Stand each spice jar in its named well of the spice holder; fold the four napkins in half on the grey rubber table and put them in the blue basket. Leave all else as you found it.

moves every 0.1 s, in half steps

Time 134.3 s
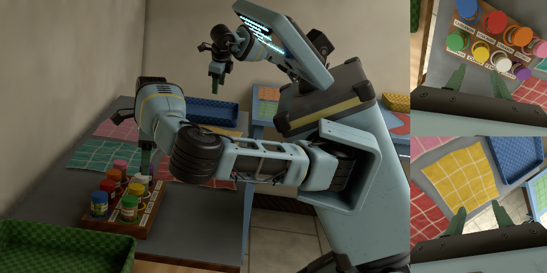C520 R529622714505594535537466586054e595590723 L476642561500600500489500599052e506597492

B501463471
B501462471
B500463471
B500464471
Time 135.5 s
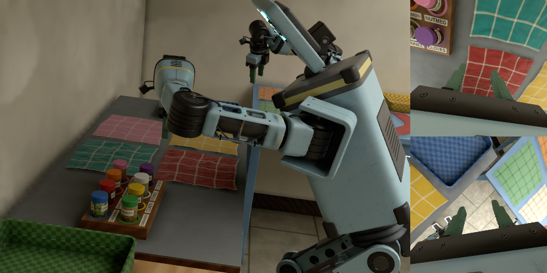C520 R569622766512594533554466577054e636590761 L486642627500600500510500600052e501597553

hold
hold
R498502488
R495506475498498500500
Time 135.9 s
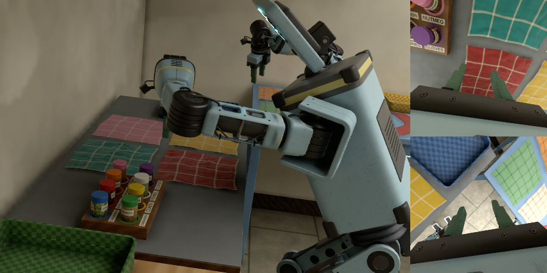C520 R570622766512594533554466577054e636590761 L486642628500600500510500600052e501597554

R490510454496494501500
R485516431494492501497
R482520411492492499500
R479520400492490499500e462482495
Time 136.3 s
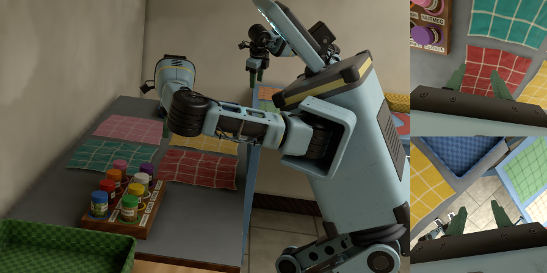C520 R567625752510595530550469581051e632589761 L486642628500600500510500599052e501597554

R479522398492488501500e459480492
R479522398492490501500e453482492
R479522396490490501500e445482489
R477524396490488501497e440480484
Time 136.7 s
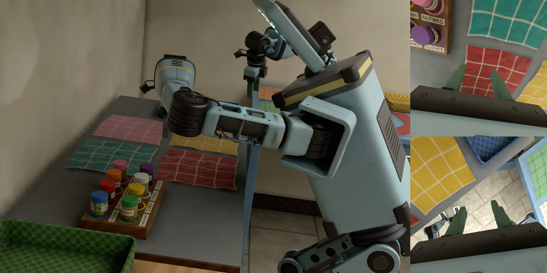C520 R562630730508596526544474586051e621584759 L486641628500600500510500599052e501597554

R477524396490488501500
R477522396490490501500
R477522396492490501500
R479522398492490501500e426484466
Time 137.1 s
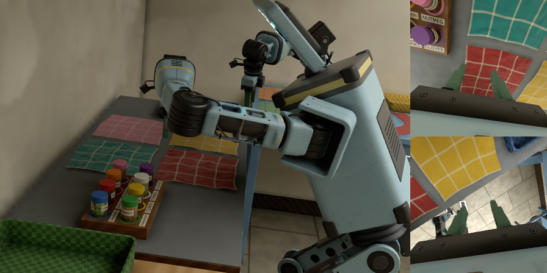C520 R557635707505598520536479591048e605581754 L486642628500600500510500599052e501597554

R479522398490488501500e429482460 L500504500
R477522396490488501496 L500508498500500500497
R477522396492490501500 L501516496
R477522396492490501500 L501524496
